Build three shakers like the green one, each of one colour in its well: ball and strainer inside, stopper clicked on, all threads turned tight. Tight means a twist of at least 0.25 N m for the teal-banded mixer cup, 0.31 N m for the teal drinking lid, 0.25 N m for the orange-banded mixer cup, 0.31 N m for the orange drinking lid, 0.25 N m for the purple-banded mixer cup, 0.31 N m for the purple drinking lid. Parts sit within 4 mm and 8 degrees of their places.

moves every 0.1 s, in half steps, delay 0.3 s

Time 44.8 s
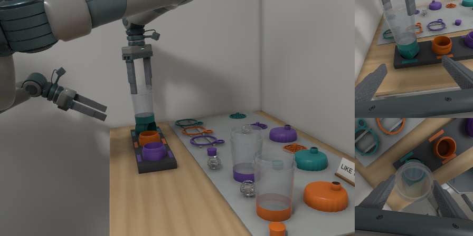C515 R467557573501600499444500417084e509470503 L432574561585550515518500402128e294566557

R502516497
R502504497
R502490497
R500480497502500501500
R500478497502474501500
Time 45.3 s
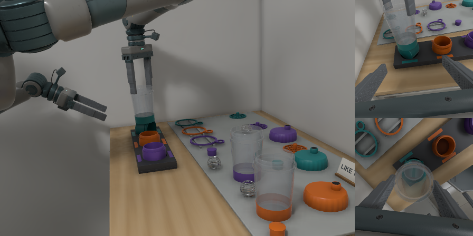C515 R467557573501600499442500418084e509470503 L432574561585550515518500402128e294566557

R498482496502440501500
R498490496500402500500e502506501
R498496496500376500500e500508503
R500498497500360500500
R498500499500354500500
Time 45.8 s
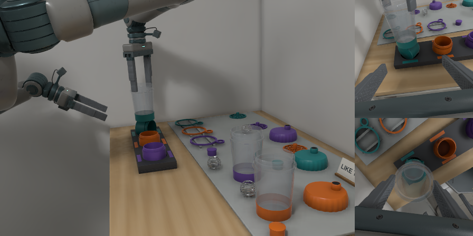C515 R467555573500600500453500412084e510469501 L432574561585550515518500402128e294566558

R498498499500352500500
R498498499500352500500
R498498499500352500500e502512501
R497500498500352500500
R497498498502350501500
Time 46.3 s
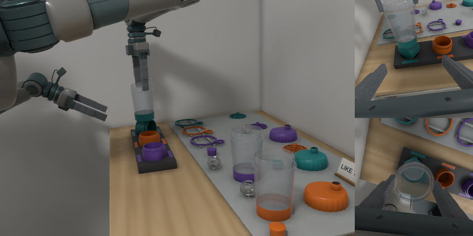C515 R467554573500600500546500411084e511471501 L432574561585550515518500402128e294566557

R497498498500350500500
R500498497500350500500e500510503
R500498497500352500500
R498498499502352501500
R498498499500350500500
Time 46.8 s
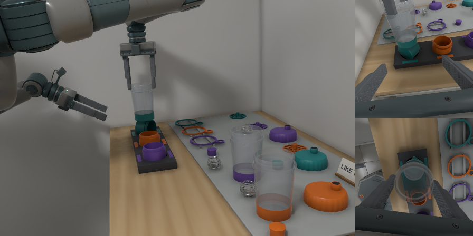C515 R467554573500600500600500509084e511475501 L432574561585550515518500402128e294566557

R498498499500350500500
R497498498500350500500e498512506
R497498498500352500500
R498498499500352500500
R498498499500350500500e498510506
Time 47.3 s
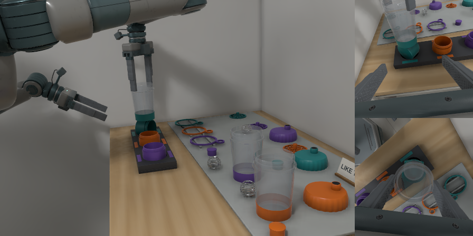C515 R467554573500600500549500587084e512477501 L432574561585550515518500402128e294565557

R500498497500350500500
R500498497500350500500
R497498498500352500500e499504502
R497498498500352500500
R497498498500354500500
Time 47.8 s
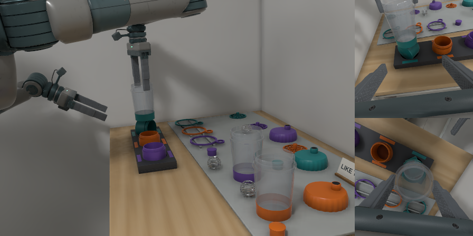C515 R467554573500600500446500584084e512479501 L432574561585550515518500402128e294565557

R498496499500368500500
R498498499500390500500
R498498499501428498500
R497498498501462498500
hold
